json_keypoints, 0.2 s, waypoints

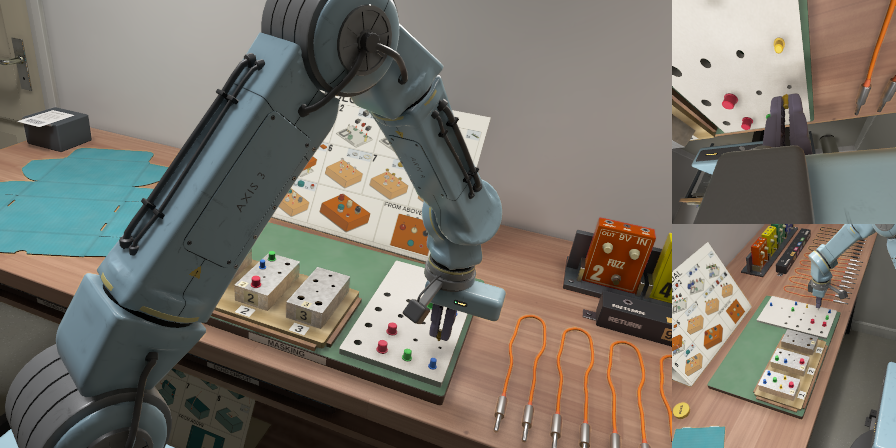R 477 -235 924, 1 0 -100, -1 -100 0, 5. Base. Camera -200 -325 1441, 82 32 -47, 39 -92 6
{"arm": {"points": [475.5, -235.7, 1044.2, 476.8, -222.7, 924.2, 476.6, -247.9, 924.1]}, "base": [0.0, 0.0, 0.000]}

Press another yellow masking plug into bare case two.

{"arm": {"points": [475.3, -158.7, 1074.4, 475.7, -148.2, 954.4, 475.6, -168.6, 954.4]}, "base": [0.0, 0.4, 0.000]}
